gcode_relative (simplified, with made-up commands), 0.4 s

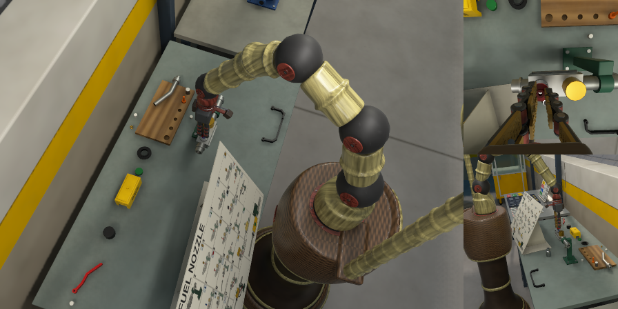R 530 -229 236, 1 0 -100, -8 -100 0, 13. Base. Camera 374 526 1556, 2 -46 -89, -97 -23 9

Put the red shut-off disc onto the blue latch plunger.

G91 G1 X-0.6 Y0.1 Z-8.4 A0.0 B0.0 C0.0 S10.0
